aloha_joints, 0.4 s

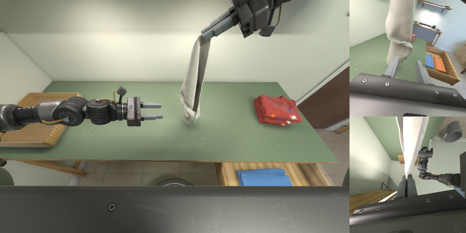R joints 112 43 -73 108 -54 33 77, 489 -87 1255, 7 81 -58, -95 -13 -30, 3. L joints 74 56 -96 134 -6 -4 -109, 418 64 1008, 20 -95 -24, -98 -21 0, 45. Torso joints 698. Base. Head 0 54. Camera 123 0 1383, 58 0 -81, 0 -100 0
[1.290, 0.981, -1.669, 2.346, -0.101, -0.069, -1.906, 0.40, 1.948, 0.756, -1.268, 1.885, -0.947, 0.569, 1.347, 0.02, 0.698, 0.000, 0.000, 0.000, 0.001, 0.951]

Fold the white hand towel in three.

[1.290, 0.980, -1.670, 2.345, -0.101, -0.070, -1.906, 0.40, 2.010, 0.744, -1.321, 1.867, -0.947, 0.605, 1.100, 0.00, 0.698, 0.000, 0.000, 0.000, 0.003, 0.950]
